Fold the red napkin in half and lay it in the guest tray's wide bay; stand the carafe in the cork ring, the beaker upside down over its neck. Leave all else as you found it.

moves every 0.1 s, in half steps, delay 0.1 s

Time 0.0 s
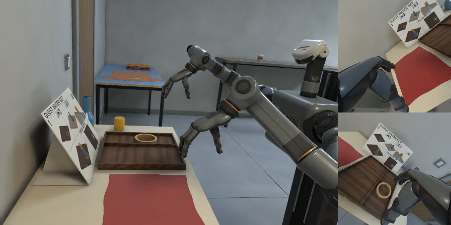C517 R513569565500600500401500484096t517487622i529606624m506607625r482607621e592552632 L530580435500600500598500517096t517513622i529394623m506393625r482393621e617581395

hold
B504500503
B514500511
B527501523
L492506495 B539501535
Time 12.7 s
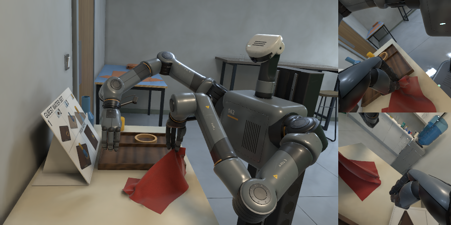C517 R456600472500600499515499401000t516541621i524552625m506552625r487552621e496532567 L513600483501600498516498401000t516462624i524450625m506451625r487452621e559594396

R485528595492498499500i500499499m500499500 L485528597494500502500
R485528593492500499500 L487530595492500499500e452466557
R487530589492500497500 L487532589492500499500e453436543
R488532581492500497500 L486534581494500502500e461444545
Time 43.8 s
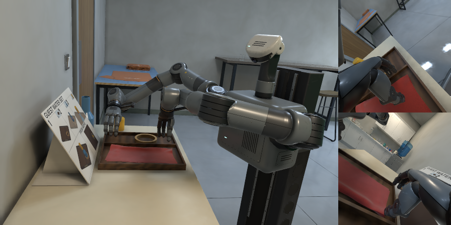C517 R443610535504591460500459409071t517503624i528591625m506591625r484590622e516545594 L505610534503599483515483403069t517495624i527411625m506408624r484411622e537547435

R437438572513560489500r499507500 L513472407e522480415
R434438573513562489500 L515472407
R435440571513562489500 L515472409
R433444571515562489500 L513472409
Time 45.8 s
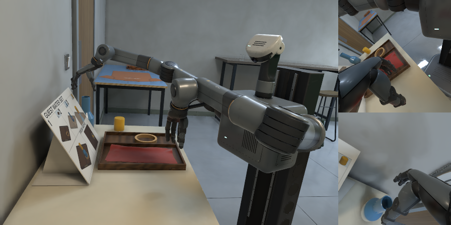C517 R392575591500600500400500503094t517491623i529601625m506602625r482602621e501543580 L514591475503598483516482403073t517498624i528409625m506408624r483409621e564543386

Ri500501500r500499500
Rt500498500i500502500m500501500r502481499
Rt500497499i500504499m500503500r504451484
Rt500496499m500504500r504444460
Ri500502499m500504500r502462448
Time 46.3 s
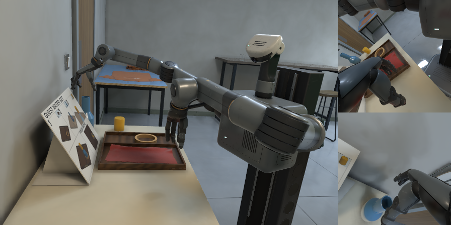C517 R392575591500600501400500503096t517489623i529604624m506603625r485578619e501543580 L514591475503598483516482403073t517498624i528409625m506408624r483409621e564543386

hold
Rr500498484
Rr500500496
R500502500t500503501i500499500m500497500
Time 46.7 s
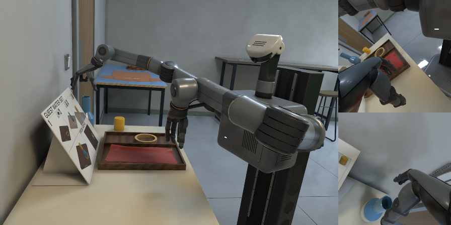C517 R392575591500600501400500503096t517487622i529602625m506607625r487540568e501543580 L514591475503598483516482403073t517498624i528409625m506408624r483409621e564543386

R504518504t500508502i499494500m500492500
R505534508t500511502i499491500m500488500
R505546510t500508501m500489500e511502513
R504550506t500505500i500499499m500495500
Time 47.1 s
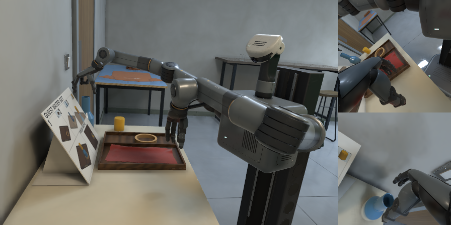C517 R392579592500600501400500503087t517494624i528595626m506599625r487540567e502544582 L514591475503598483516482403073t517498624i528409625m506408624r483409621e564543386

R504550504t500503500i500500499m500498500
R502548502t500506501i500497500m500497500r500500499
R500540500t500501500i500499500m500499500r500500499
R500530500t500505501i500497501m500497500
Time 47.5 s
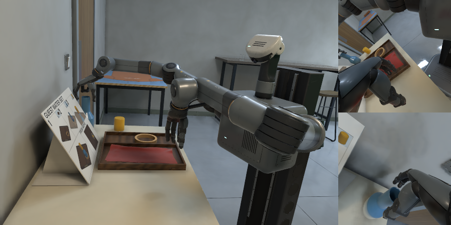C517 R393590593500600501400500503076t517500624i528592624m506593625r487540567e504545584 L514591475503598483516482403073t517498624i528409625m506408624r483409621e564543386

R502516500t500499499i500502500m500501500r500500501
Rr500500501
hold
hold
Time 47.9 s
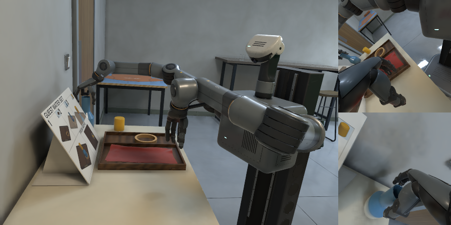C517 R393594593500600501400500503074t517502624i528592625m506592625r487540567e504546585 L514591475503598483516482403073t517498624i528409625m506408624r483409621e564543386

Rt500503500i500498500m500497500
Rt500506500i500495500m500495500
Rm500495500
Rt500505500i500495500m500495500
Rt500505500i500495500m500495500
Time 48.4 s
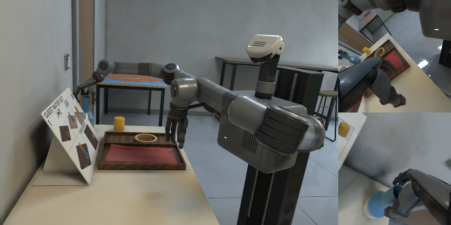C517 R393594593500600501400500503067t517506623i527589625m506589625r487540567e504546585 L514591475503598483516482403073t517498624i528409625m506408624r483409621e564543386

Rt500505500i500495500m500495500
Rt500505500i500495500m500495500
Rt500504500i500495500m500495500
Rt500504500i500495500m500495500
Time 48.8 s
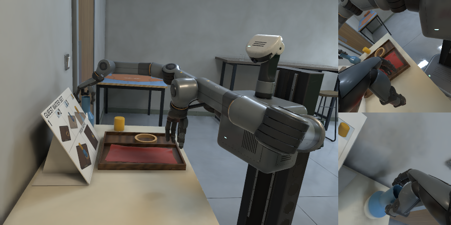C517 R393594593500600501400500503057t517511623i527584625m506583625r487540567e504546585 L514591475503598483516482403073t517498624i528409625m506408624r483409621e564543386

Rt500504500i500495500m500495500
Rt500504500i500495500m500495500
Rt500499500i500495500m500495500
Ri500495500m500495500
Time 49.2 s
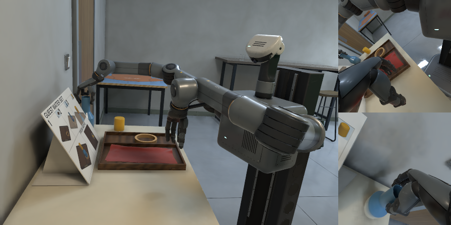C517 R393594593500600501400500503046t517515624i526578625m506577625r487540567e504546585 L514591475503598483516482403073t517498624i528409625m506408624r483409621e564543386

Ri500495500m500495500
Ri500495500m500495500
R500500500i500498500m500494500
Rt500509499i500497499m500497498r500500499
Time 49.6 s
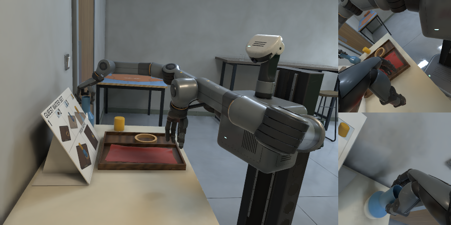C517 R393594593500600501400500503042t517513624i526572625m506571625r487540567e504546585 L514591475503598483516482403073t517498624i528409625m506408624r483409621e564543386

Rt502526495i499490497m500491496r500500497
Rt503538490i499484495m500486493
Rt503534491m500485494r500500497
R500496500t503532492m500484495r500500497
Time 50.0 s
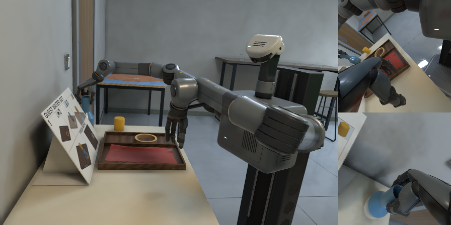C517 R393594593500600501400500503038t517516623i526571624m506570624r487540565e504546584 L514591475503598483516482403073t517498624i528409625m506408624r483409621e564543386

R500482500t503529493i499485496m500486495r500500497
R500462498r500500497
R504440498t504533491i499483496m500484494r500500497
R512430495500494500500t505536489i498480494m500485494
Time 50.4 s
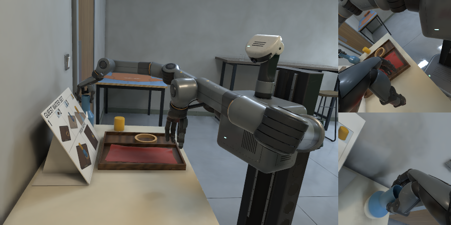C517 R393592593500600501400500503037t516516623i526570624m506570624r487540561e504545584 L514591475503598483516482403073t517498624i528409625m506408624r483409621e564543386

R533440486498484500500t505540487i498478494m500483493r500501497
R553458482500472500500
R564478479500466500500i498478493
R564490477498466498500t506539487r500501499
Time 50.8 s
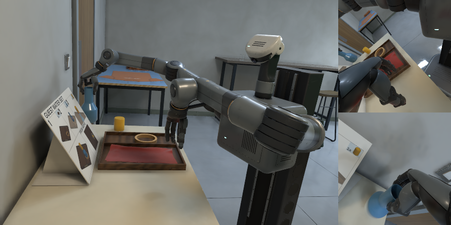C517 R399579591500600501400500491035t516517623i526571625m506568624r487541558e510542588 L514591475503598483516482403073t517498624i528409625m506408624r483409621e564543386

R564496477498464498500
R562498476498464498500
R562498476498464500500
R560496476500464500500
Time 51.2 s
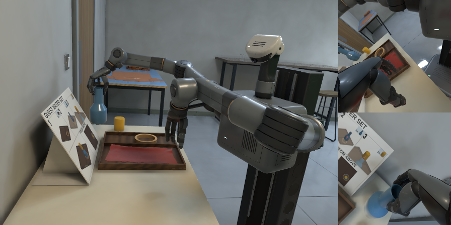C517 R413578586500600501406500466035t516517623i526571625m506568624r487542557e521541595 L514591475503598483515482403073t517498624i528409625m506408624r483409621e564543386

R560496478500464498500
R560496478498464498500
R560498478498464498500
R558498478498464498500
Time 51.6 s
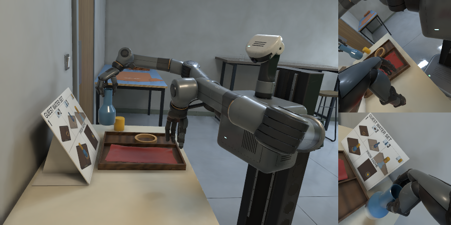C517 R426578582500600501419500442035t516517623i526571625m506568624r487542557e530542599 L514591475503598483516482403073t517498624i528409625m506408624r483409621e564543386

R558496478498464500500
R558496478500464500500
R558498478500464498500
R558498478498464498500e520510507
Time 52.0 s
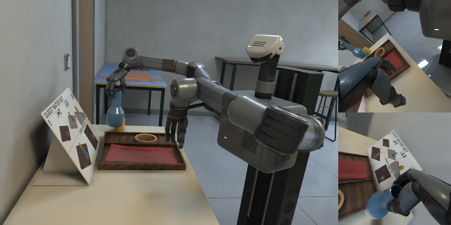C517 R438577577499600501437500422035t516517623i526571625m506568624r487542557e537542602 L514591475503598483516482403073t517498624i528409625m506408624r483409621e564543386

R558498478498464498500e522512508
R558496478500464498500e522512508
R560496478500464498500e520506505
R562496476498462498500e524508506
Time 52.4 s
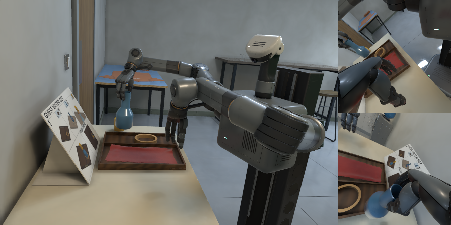C517 R449577573499600501457500410035t516517623i526571625m506568624r487542557e542544604 L514591475503598483516482403073t517498624i528409625m506408624r483409621e564543386

R562498476498464498500
R562498476500464498500t507540487m500484494r500501500
R564496477500464498500
R562498476498464498500
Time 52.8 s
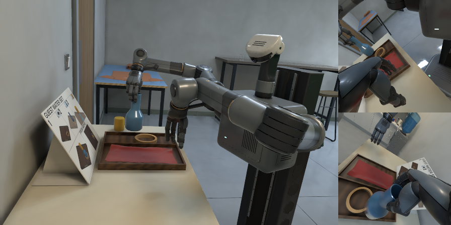C517 R464577568500600501486501401035t516517623i526571625m506568624r486542557e547546605 L514591475503598483516482403073t517498624i528409625m506408624r483409621e564543386

R558508478498468498500
R549518482500474500500
R531528488500484500500
R512532495
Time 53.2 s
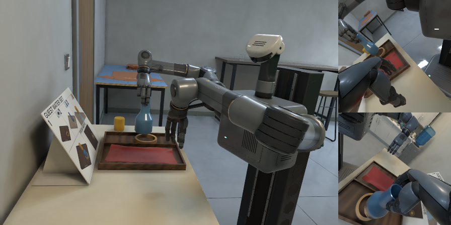C517 R476579564499600500509501400035t518517624i526571625m506567624r486543557e553547605 L514591475503598483516482403073t517498624i528409625m506408624r483409621e564543386

R502522498e504510502
R502508498e500510502
R502500498e498502500
hold
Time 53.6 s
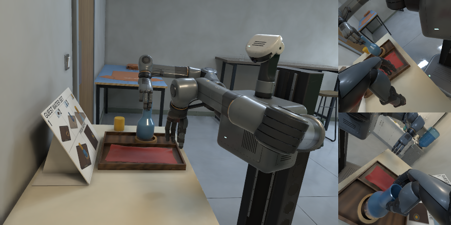C517 R478584563500600500512500401035t518517624i526571625m506567624r486543557e554549606 L514591475503598483516482403073t517498624i528409625m506408624r483409621e564543386

hold
hold
R504504502
R508510505
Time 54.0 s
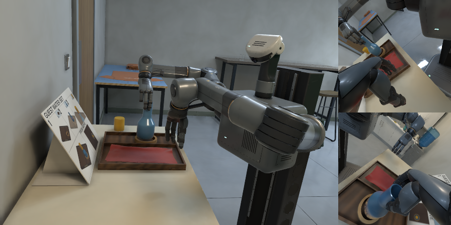C517 R478584563500600500512500401035t518517624i526571625m506567624r486543557e554549606 L514591475503598483516482403073t517498624i528409625m506408624r483409621e564543386

R506512502t504540486
R502514500
R500516500
R502518500
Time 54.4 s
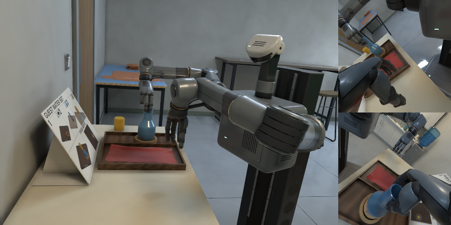C517 R479588564500600500512500401035t517517623i526571625m506567624r486543557e555549606 L514591475503598483516482403073t517498624i528409625m506408624r483409621e564543386

R502514500
R500510500
R500506498
hold
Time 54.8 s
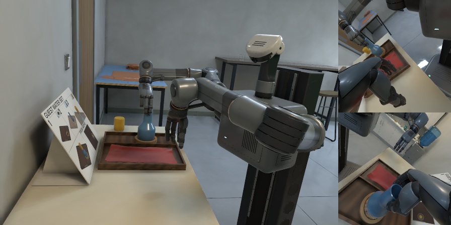C517 R479591564500600500512500401035t516518623i526571625m506568624r486543557e555549606 L514591475503598483516482403073t517498624i528409625m506408624r483409621e564543386

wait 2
R502506502t503521495i499488497m500492497
Rt499500500i500499500m500499500
Rt500499500i500501500m500501500
Rt500499500i500502500m500502500
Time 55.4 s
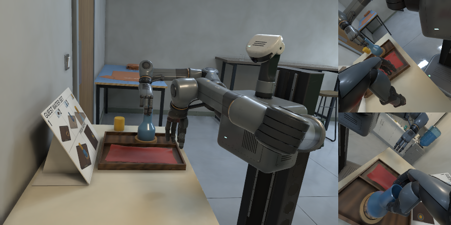C517 R479591563500600500512500401037t516516623i526571625m506568624r486543557e555549606 L514591475503598483516482403073t517498624i528409625m506408624r483409621e564543386

Rt501500500i500503500m500502500
Rt501499500i500503500m500502500
Rt501495500i501507500m500510500r500499504
Rt501492500i501510500m500516500r500498506
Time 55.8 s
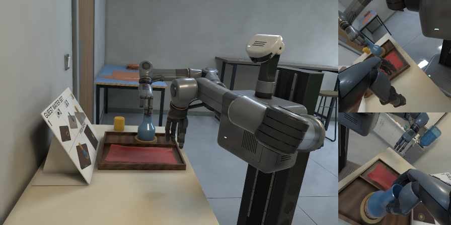C517 R479592564500600500512500401042t516514623i526574625m506571625r486543557e555549606 L514591475503598483516482403073t517498624i528409625m506408624r483409621e564543386

Rt501495500m500513500r500498507
Rt500499500m500505500r500499505
Rr500499504
hold
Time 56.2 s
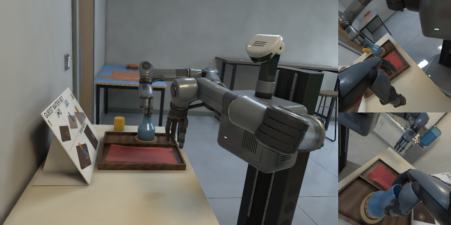C517 R479592564500600500512500401060t517508623i527584625m506586625r487541564e556549606 L514591475503598483516482403073t517498624i528409625m506408624r483409621e564543386

Rm500499500
Rr500500501
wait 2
R500476498t500495500i501506500m500505500
R498452500t500489500i501511500m500511500
R489434509500502500500t500486500i501514500m500514500e482496499
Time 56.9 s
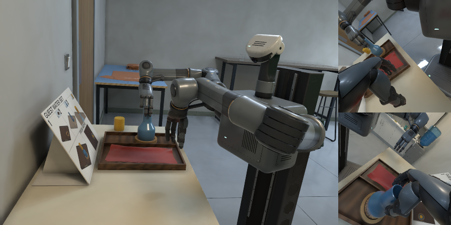C517 R479591564500600500512500401059t517509623i527584625m506584625r487540567e555548606 L514591475503598483516482403073t517498624i528409625m506408624r483409621e564543386

R476426522500508500500e472494498
R451438545500516500500e462490497
R429460565500522498500e450488494
R418492574500526498500
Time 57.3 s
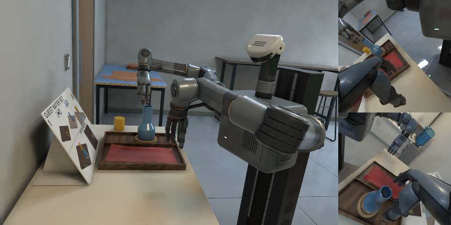C517 R473575569500600500506500400088t516495623i528599625m506599625r487540567e550547605 L514591475503598483516482403073t517498624i528409625m506408624r483409621e564543386

R414520576502528500500
R416536576502528502500
R420546574502526502500
R427560569502524500500
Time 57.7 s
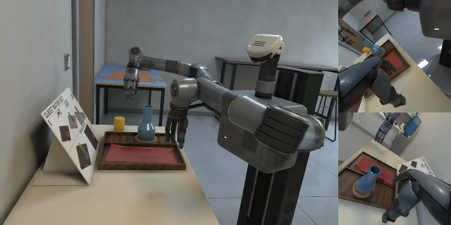C517 R455577585501600499486499401088t516494623i528599625m506599625r487540567e538544603 L514591475503598483516482403073t517498624i528409625m506408624r483409621e564543386

R433574561504520500500
R448578548504516502500
R463576537502514502500
R476562528502510502500
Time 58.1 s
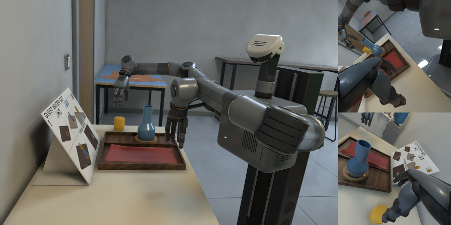C517 R441591598501600499471500404088t516494623i528599625m506599625r487540567e526543599 L514591475503598483516482403073t517498624i528409625m506408624r483409621e564543386

R483548519504506502500
R489530509
R496512504
R500504502
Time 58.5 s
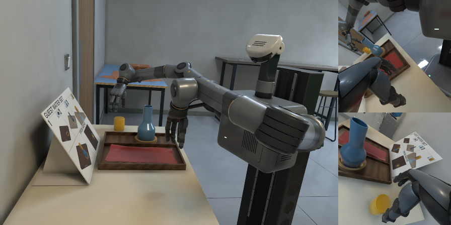C517 R436602602501600500467500406088t516494623i528599625m506599625r487540567e521544596 L514591475503598483516482403073t517498624i528409625m506408624r483409621e564543386

hold
hold
hold
R506524504
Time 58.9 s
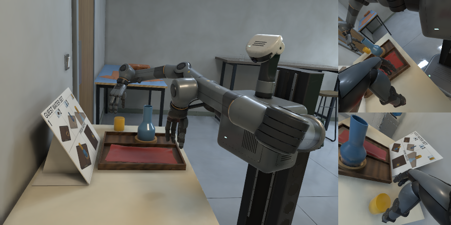C517 R436602602500600501466501406088t516494623i528599625m506599625r487540567e521544596 L514591475503598483516482403073t517498624i528409625m506408624r483409621e564543386

R509548509
R507560509
R506564504
R504558502500502500500
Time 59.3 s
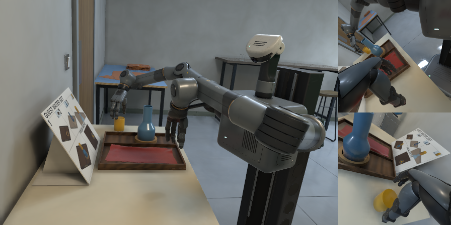C517 R438613604500600500467501406088t516494623i528599625m506599625r487540567e520545596 L514591475503598483516482403073t517498624i528409625m506408624r483409621e564543386

R502544500
R500522500
hold
hold
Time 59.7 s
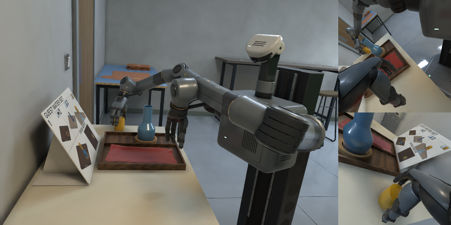C517 R438620604500600500466500406088t516494623i528599625m506599625r487540567e518546596 L514591475503598483516482403073t517498624i528409625m506408624r483409621e564543386

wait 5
Rt500506500i500496500m500495500
R500498500
Rt500505500i500496500m500495500
Rt500505500i500496500m500495500
Rt500505500i500496500m500495500
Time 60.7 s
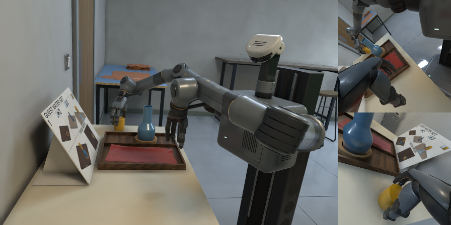C517 R438620604500600500466500406078t517500624i528595625m506594625r487540567e518546596 L514591475503598483516482403073t517498624i528409625m506408624r483409621e564543386

Rt500505500i500496500m500495500
Rt500505500i500496500m500495500
Rt500505500i500496500m500495500
Rt500505500i500496500m500495500
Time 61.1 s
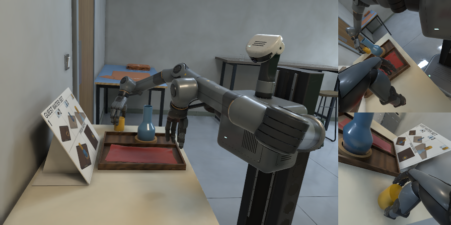C517 R438620604500600500466500406068t517505624i528591625m506589625r487540567e518546596 L514591475503598483516482403073t517498624i528409625m506408624r483409621e564543386

Rt500504500i500496500m500495500
Rt500504500i500496500m500495500
Rt500504500i500496500m500495500
Rt500499500i500496500m500495500
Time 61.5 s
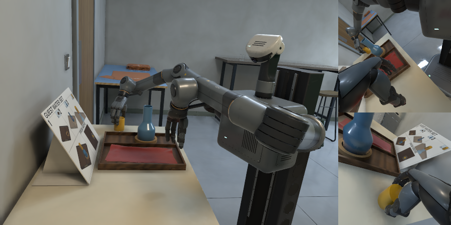C517 R438620604500600500466500406057t517510624i527585625m506582625r487540567e518546596 L514591475503598483516482403073t517498624i528409625m506408624r483409621e564543386

Ri500496500m500500499
Ri500496500m500501500
Ri500495500m500501500
Ri500499500
Rt501516499i500493499m500493499r500500499
